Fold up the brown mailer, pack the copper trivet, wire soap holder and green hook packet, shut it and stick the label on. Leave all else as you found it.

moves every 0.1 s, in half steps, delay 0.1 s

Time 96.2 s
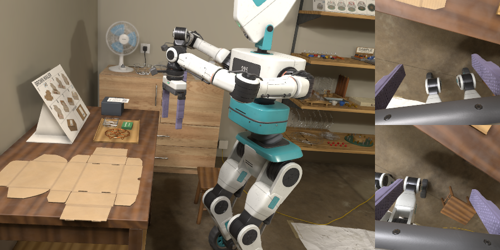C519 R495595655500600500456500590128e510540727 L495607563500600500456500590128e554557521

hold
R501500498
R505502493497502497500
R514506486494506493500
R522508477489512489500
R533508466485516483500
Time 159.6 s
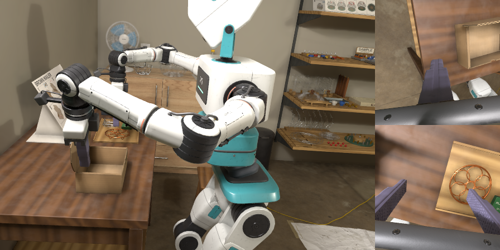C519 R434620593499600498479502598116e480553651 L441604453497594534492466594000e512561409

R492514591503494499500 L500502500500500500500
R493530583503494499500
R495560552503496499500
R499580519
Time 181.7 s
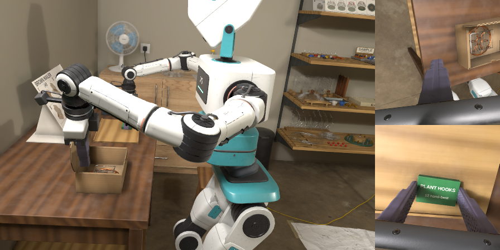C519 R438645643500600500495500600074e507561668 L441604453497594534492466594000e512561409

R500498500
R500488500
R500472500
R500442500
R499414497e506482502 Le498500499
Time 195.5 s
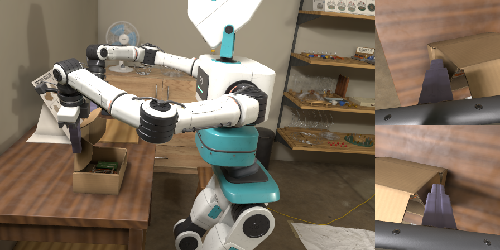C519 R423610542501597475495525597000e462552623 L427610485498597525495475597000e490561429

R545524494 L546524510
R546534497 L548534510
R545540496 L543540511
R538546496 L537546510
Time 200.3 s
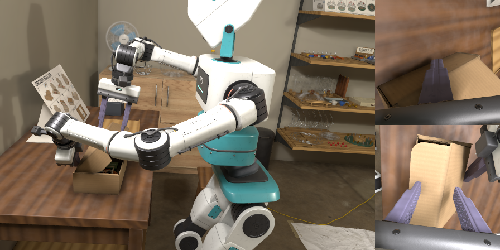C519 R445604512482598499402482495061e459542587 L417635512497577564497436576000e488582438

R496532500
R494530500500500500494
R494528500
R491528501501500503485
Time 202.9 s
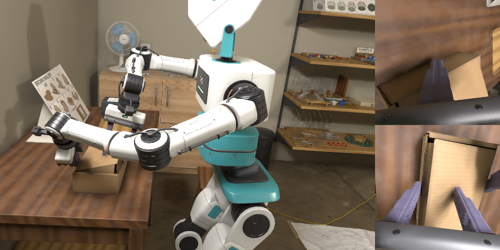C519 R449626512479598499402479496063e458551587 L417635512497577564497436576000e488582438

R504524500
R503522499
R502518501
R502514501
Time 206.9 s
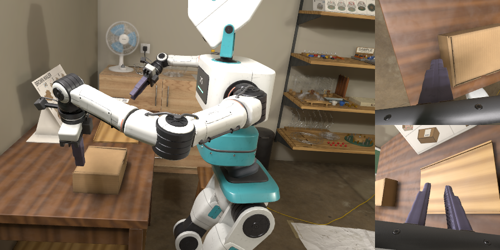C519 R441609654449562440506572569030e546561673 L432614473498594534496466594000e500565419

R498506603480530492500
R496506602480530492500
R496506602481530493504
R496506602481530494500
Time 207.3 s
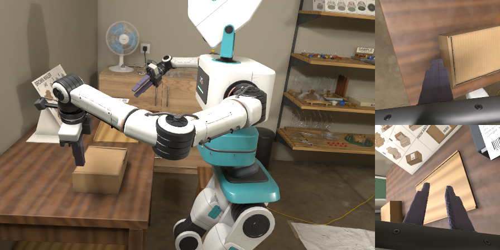C519 R440610677439556443525581553034e543561673 L432614473498594534496466594000e500565419

R497508600481530494500e452514502
R496512585481526493500e449516499
R494516569483524493500e449510497
R495524552485526494500e468510500
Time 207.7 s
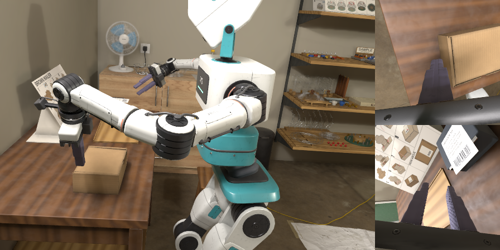C519 R439612697431551448538586534034e533564673 L432614473498594534496466594000e500565419

R493534529483528493500e503522499
R490546513480530492500e525530497
R490558503480530492500e533538498
R492550499485524494500e532534495
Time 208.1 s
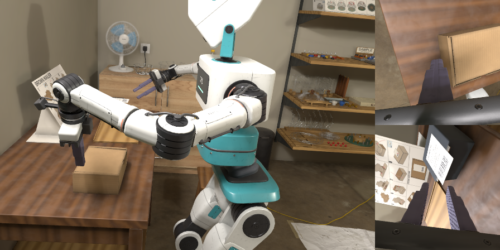C519 R438621703424548457548587512034e531568673 L432614473498594534496466594000e500565419

R496524499493512497500
hold
hold
hold
R488506504502504501500
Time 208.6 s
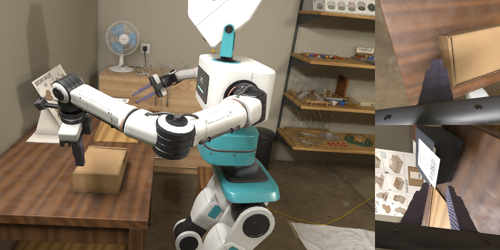C519 R437625702421547460550586503034e535572672 L432614473498594534496466594000e500565419

R474512505504506501500e492510499
R470512505504506501500e491524494
R469510507503506499500e490544487
R470506505503506499500e484560485
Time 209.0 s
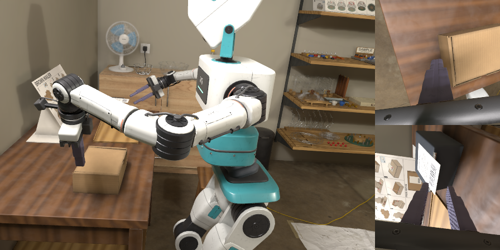C519 R432627703420547464550587503034e533575672 L432614473498594534496466594000e500565419

R470504501e472562483
R477498499500500500482e472540484
R490492498
R498490499
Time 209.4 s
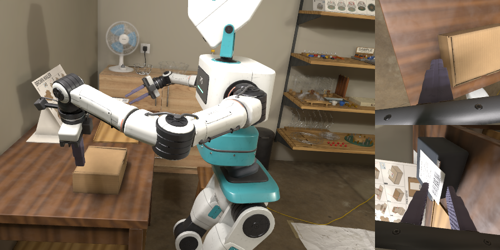C519 R426628703419548466550587503034e528586668 L432614473498594534496466594000e500565419

hold
R500498500
R500498500500500500484
hold
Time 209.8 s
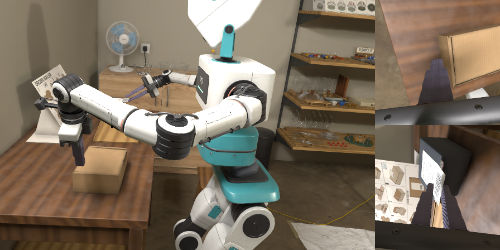C519 R426627703419548466550587503016e529586669 L432614473498594534496466594000e500565419

hold
R502496501
R498480499
R494456500
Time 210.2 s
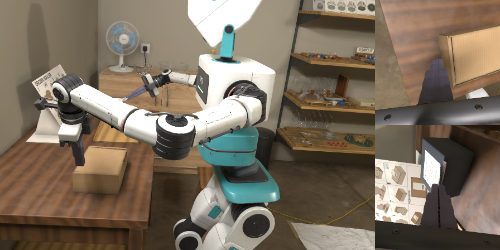C519 R426625703419547466550587503000e529586669 L432614473498594534496466594000e500565419

R488442497
R488438482e519474507
R487440458501500498500e534480507
R488460428499500497500
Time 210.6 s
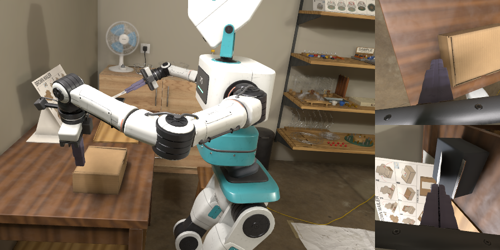C519 R424614702419548466550586503000e531581670 L432614473498594534496466594000e500565419

R488482405500500496500
R489494397500500496500
R491494393500500496500
R489494392e526506495
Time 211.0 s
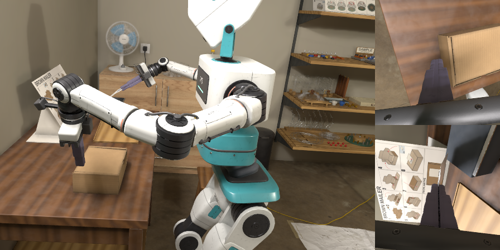C519 R421609683421551467553585503000e541582670 L432614473498594534496466594000e500565419

R489496392500498496500e516500498
R489496392500498496500e506490502
R487496392500498496500e498482506
R486496393498498495500e488478508
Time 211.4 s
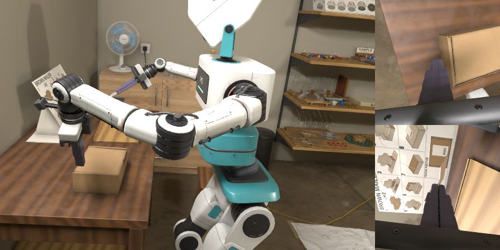C519 R419607659422554467556583503000e545581670 L432614473498594534496466594000e500565419

R486496393498500495500e481474510
R486496393500500496500e470470510
R486494393500500496500e461466510
R486494395500500496500e447458509
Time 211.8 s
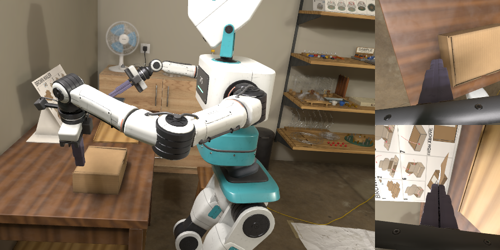C519 R416607635424557467559581503000e540575672 L432614473498594534496466594000e500565419

R486496395498500493500e435450506
R486496395
R486496395500500496500
R485496393500500494500
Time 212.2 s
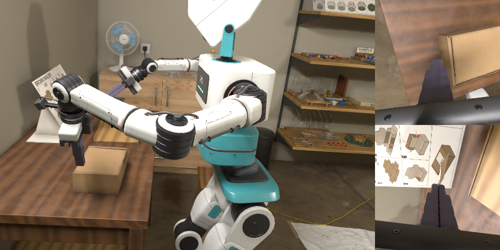C519 R413605612427559467562578503000e526564673 L432614473498594534496466594000e500564419

R485496393498500495500e402452476
R488496394498500495500e403460463
R492496396500500496500
R496492395500500496500
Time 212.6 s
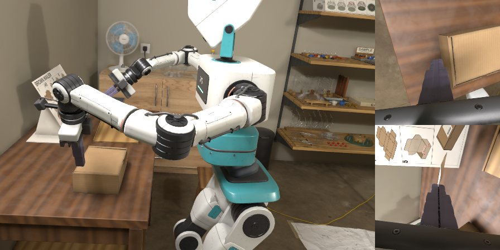C519 R410605588429563467566575503000e505553667 L432614473498594534496466594000e500565419

R503496394500500496500e413480444
R512496393500500496500e418496442
R522496395500500496500e421524439
R530494398500500496500e425562434
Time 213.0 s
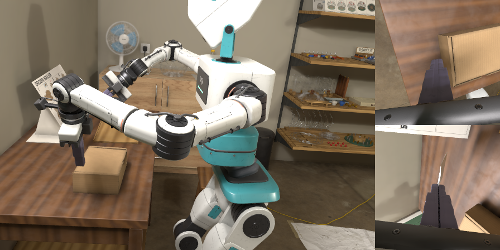C519 R411604564431565468568573503000e485548655 L432614473498594534496466594000e500565419

R535496400500500496500e431588430 Le499506502
R542498405500498496500e439596415
R550494408499500497500e449596407 Le498492499
R564498416499500497500e462598396
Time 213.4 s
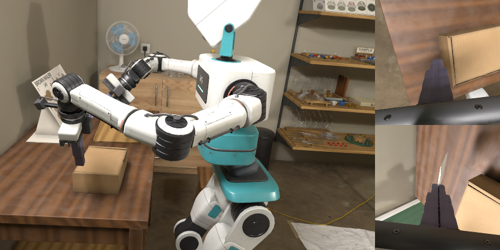C519 R419603542434568468571570504000e470565638 L432614473498594534496466594000e500566419

R573496424499500497500e475594389
R579496430501500498500e486588383
R577496436501500498500e497574383
R550498460e503542422
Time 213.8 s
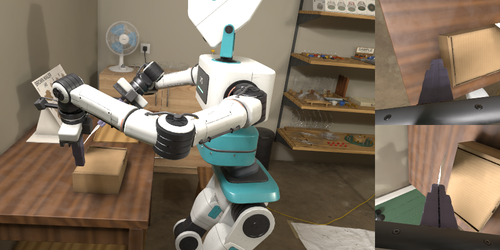C519 R435602524436570467573568504000e464586614 L432614473498594534496466594000e500565419

R517500485
hold
hold
hold
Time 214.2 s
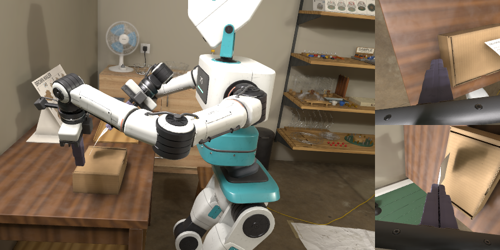C519 R441602519436570467573568504000e464591604 L432614473498594534496466594000e500564419

hold
R493518502
R487534501
R491534501e517530511
